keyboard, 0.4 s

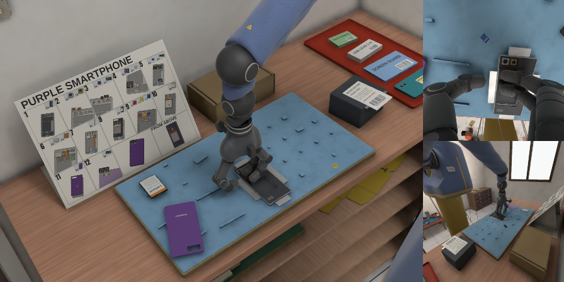R 1 1001 913, -1 100 -1, 80 1 60, 27, tips 0 -25 159, 15 24 160, -15 24 160. Camera 1034, -5 68 73, 100 8 0

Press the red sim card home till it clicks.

> d1 f6
